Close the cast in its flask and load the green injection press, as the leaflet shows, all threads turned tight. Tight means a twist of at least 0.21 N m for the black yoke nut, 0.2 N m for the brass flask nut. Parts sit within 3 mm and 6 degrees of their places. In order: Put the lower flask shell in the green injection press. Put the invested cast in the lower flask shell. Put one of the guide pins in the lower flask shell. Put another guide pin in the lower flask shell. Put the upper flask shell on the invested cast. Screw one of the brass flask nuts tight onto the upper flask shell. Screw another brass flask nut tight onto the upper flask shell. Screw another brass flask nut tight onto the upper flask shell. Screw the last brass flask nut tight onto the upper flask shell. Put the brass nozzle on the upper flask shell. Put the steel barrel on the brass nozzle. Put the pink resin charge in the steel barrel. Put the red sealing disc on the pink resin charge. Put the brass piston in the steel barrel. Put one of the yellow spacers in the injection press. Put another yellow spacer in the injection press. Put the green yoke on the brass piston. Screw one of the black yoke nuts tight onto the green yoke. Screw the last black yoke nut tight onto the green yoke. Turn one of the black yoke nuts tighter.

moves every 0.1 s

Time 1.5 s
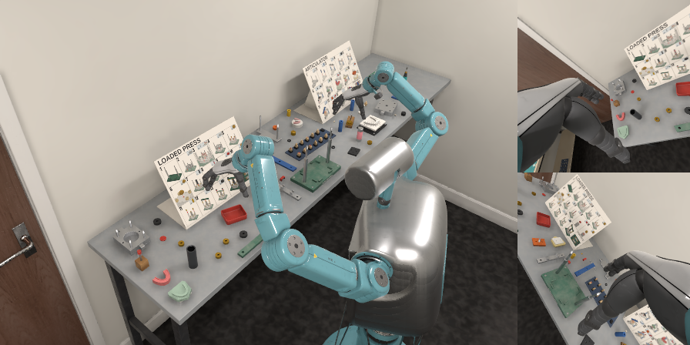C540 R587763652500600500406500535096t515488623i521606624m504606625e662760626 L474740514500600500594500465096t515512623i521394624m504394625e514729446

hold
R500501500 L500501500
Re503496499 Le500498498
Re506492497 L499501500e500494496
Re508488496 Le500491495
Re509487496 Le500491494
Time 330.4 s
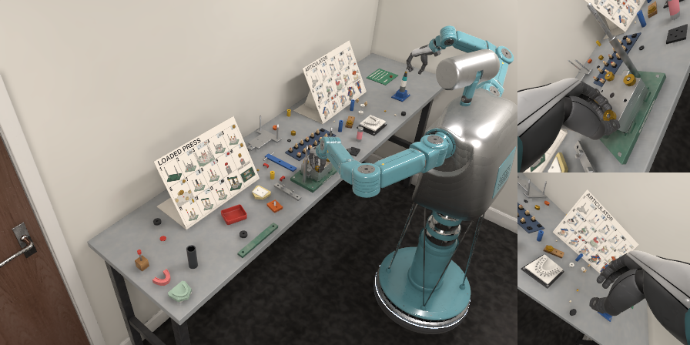C540 R682771760500600500425500566029t515525624i523569625m507569625e768751746 L559824642500600500540500408019t522471624i525433626m505439624e587763551

Lt495506500i499494500m501490500
Lt494504500i499496500m501492501
Li499500500m501497501
L500498500i500503500
L500491500t499500500m500501500
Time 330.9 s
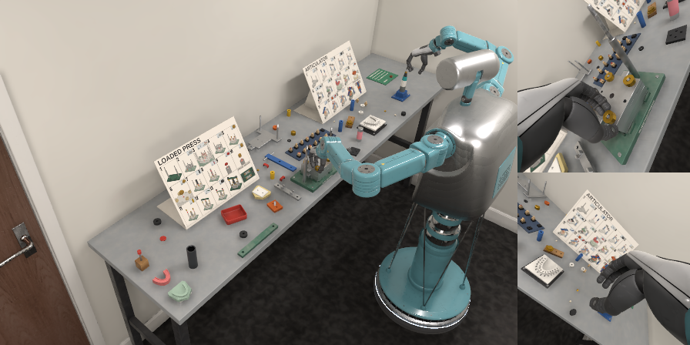C540 R682771760500600500425500566029t515525624i523569625m507569625e768751746 L559823642500600500540500408030t516476624i524430626m507431625e587763551

L500481502500498500500t499501500i500501500m500499500
L501470509500493500500i500499500m500499500
L503465519500488500500
L504472534500485500500
L504486545500483500500
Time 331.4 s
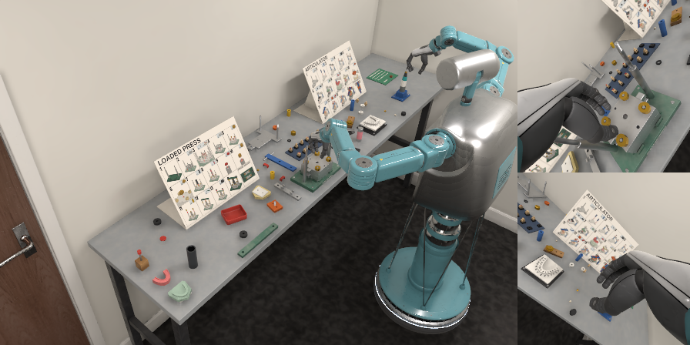C540 R682771760500600500425500566029t515525624i523569625m507569625e768750746 L560809652500600500555500417031t515476624i524430626m507430625e584760557

L505504548500482500500e482496551
L505518544500483501500i500501500m500501500e486501550
L503528529500486501500t500496499i499503499m500502499e492508537
L502532514501490500500t500500501i500501500m500501500e496512521
L500526504501494500500t500497500i500502500m500502500
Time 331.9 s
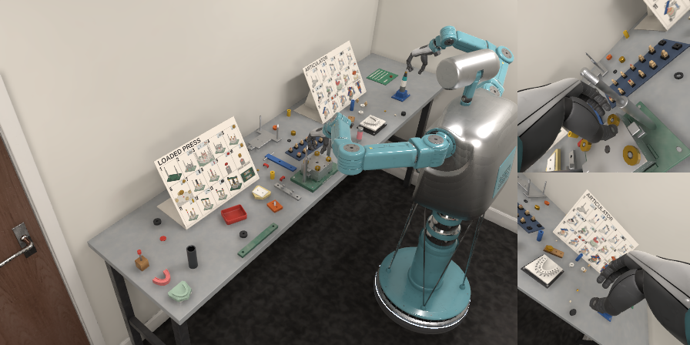C540 R682772760500600500425500566029t515525624i523569625m507569625e768750746 L562821668500600500574500433029t515475624i524432625m507431625e578761578

L500517501t500494499i500503500m500503500
L500507500t500501500i500499500m500499500
Lt500502500i500498500m500499500
hold
hold
hold
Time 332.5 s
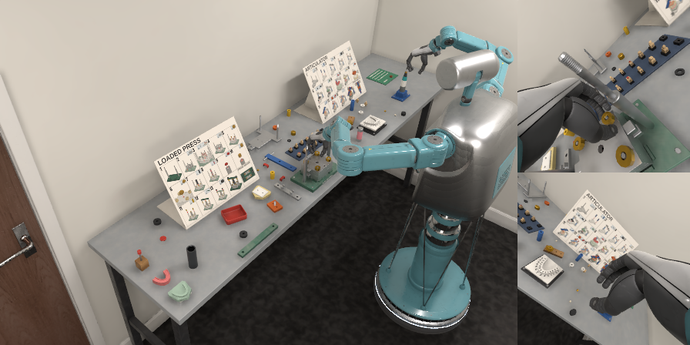C540 R682771760500600500425500566029t515525624i523569625m507569625e768751746 L562824668500600500575500434028t515475624i524431625m507431625e578763579

L500500500
L500500500500501500500t500498500i500503500m500503500
L500501500500502500500t500492500i500509500m500509500
L500501500500504500500t500496500i500502500m500502500
L500500499500510500500t501483495i499508497m499507497
L500500499500515500500t503471488i498513495m499513493
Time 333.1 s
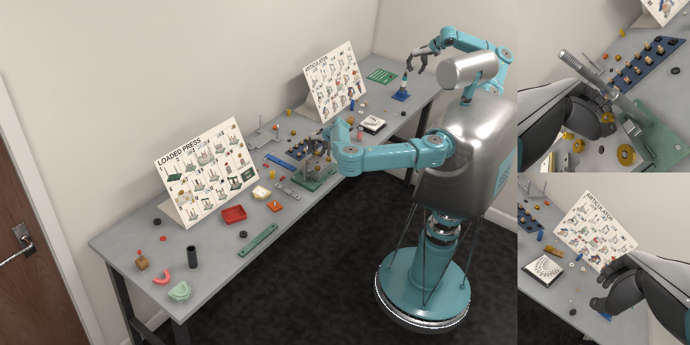C540 R682771760500600500425500566029t515525624i523569625m507569625e768751746 L562824668500600500570500428018t515469624i524436625m506436625e578763578

L499500499500517500500t504465483i497518493m499518491
L499499500500518500500
L499499500500518500500t504466483i497519493m499517492
L499499500500517500500t503467484
L499499500500517500500
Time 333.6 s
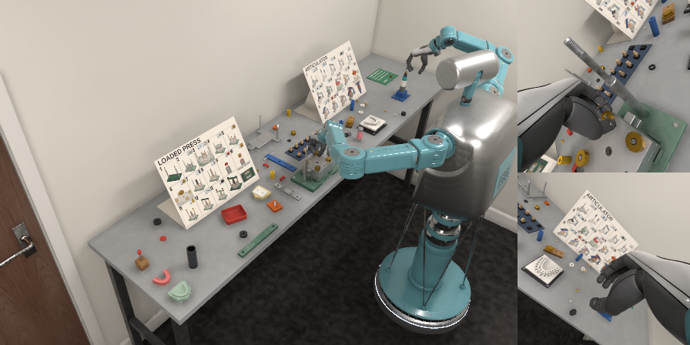C540 R682771760500600500425500566029t515525624i523569625m507569625e768751746 L562824668500600500544500410012t518465623i525438624m504439624e579763574

L498499500500518500500t501467484
L498499500500518500500
L498499501500517500500
L499499501500517500500t497469484m502513494e499499505
L499499501500518500500t495470485
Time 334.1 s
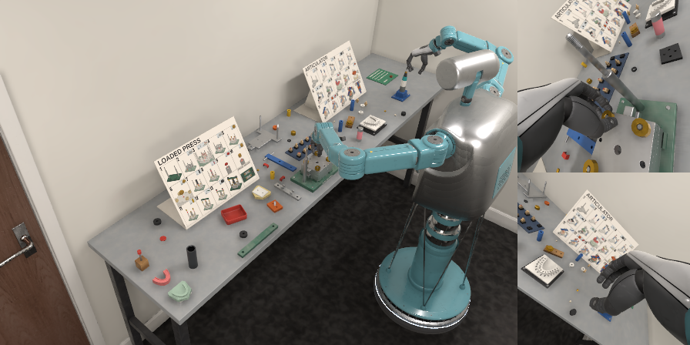C540 R682771760500600500425500566029t515525624i523569625m507569625e768751746 L561824668500600500514500401010t521465623i525438625m504441623e578763575

L499499501500518500500
L500499501500518500500t494471485i496518493m501512494
L500499501500518500500t493472486i496517493m501511495
L500499501500518500500t492472487m500510495
L501499501500519500500t492473487
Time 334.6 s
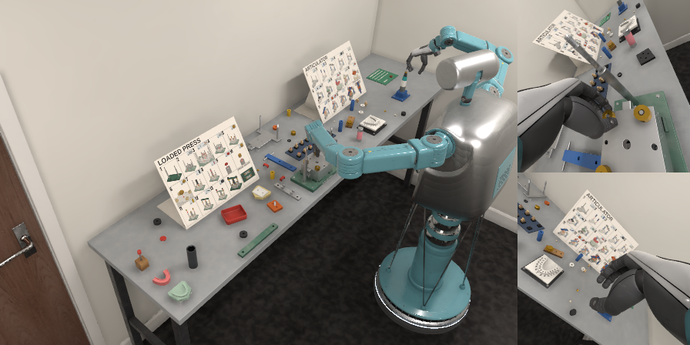C540 R682771760500600500425500566029t515525624i523569625m507569625e768751746 L561824668500600500482500402012t521465623i524436625m506441624e578766578

L501499501500518500500t491473487
L501499501500513500500
L501499501500509501500
L501499501500507501500t490472487i497519493
L501499501500507500500
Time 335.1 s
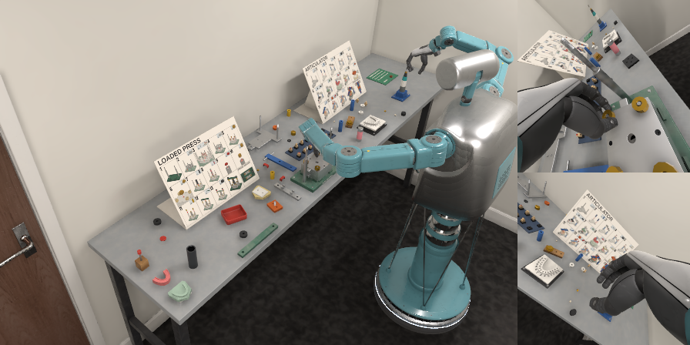C540 R682771760500600500425500566029t515525624i523569625m507569625e768751746 L560824668500600500462500407011t521465623i524436625m504442623e578768583

L501499501500507500500t489472486
L500500500500498500500
hold
Lt488472486
hold
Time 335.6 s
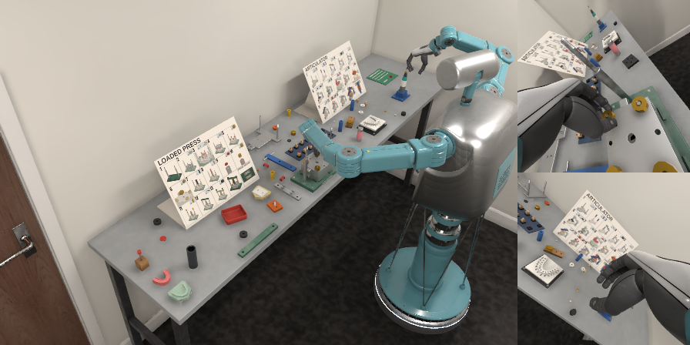C540 R682771760500600500425500566029t515525624i523569625m507569625e768751746 L560824668500600500463500407011t520465623i524436625m504441623e578768583

hold
Lt487472486
Rt500495501i500507502m499495497
Rt500482502i497520502m498482483
Rt500471501i496527501m499477466
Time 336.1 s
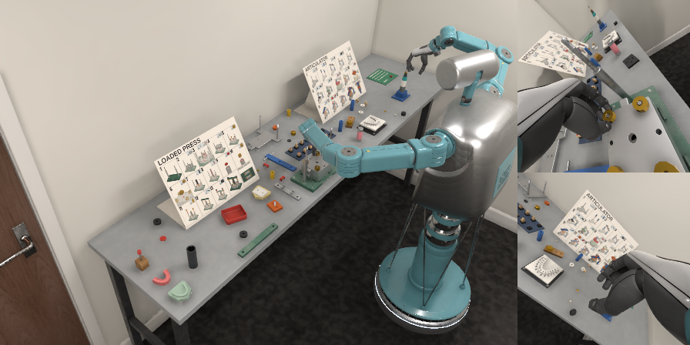C540 R682771760500600500425500566036t515518625i523577627m505561620e768751746 L560824669500600501462501407000t503456619i524438625m505444622e578768583

Rt500470498i493528497m501481460 Lt515478491i497518494m500511495
Rt500480497i494517496m501493471 Lt515485495
Ri496508497m501499483 Lt514487495i497514495m500514494
Lt512488494i497516494
Lt512488493m499515494
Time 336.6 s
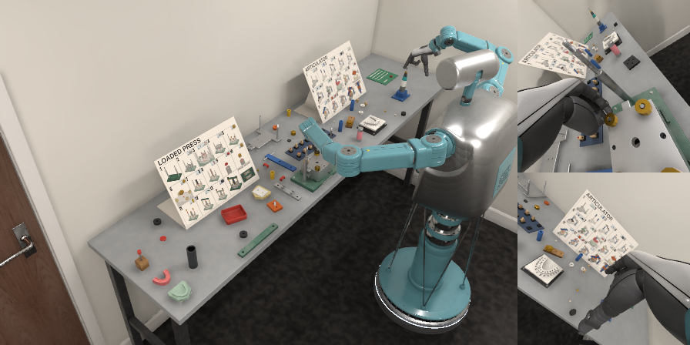C540 R682772760500600500425500566069t515489623i515603625m506544576e768751746 L561823669500600501462501408000t506446616i524442625m507442624e578768583

Rt500499500 L500500499500500500500i497517493
Lt511489492
Lt511488492m499516492
hold
Lt508490493
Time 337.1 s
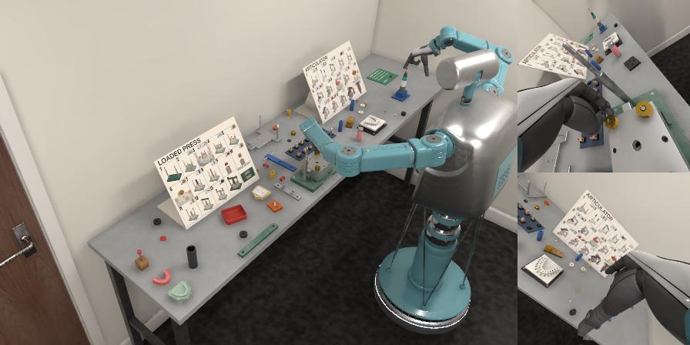C540 R682772760500600500425500566070t515488623i515603625m506543575e768751746 L561823670500600502462502408000t512443614i524446624m504441626e578768584

Lt506492495i496513494
Lt502501500i497509496m501505497
Lt500517506i499497500m502493502
Lt499533509i501487502m502482504
Lt499535509i501485502m502481504
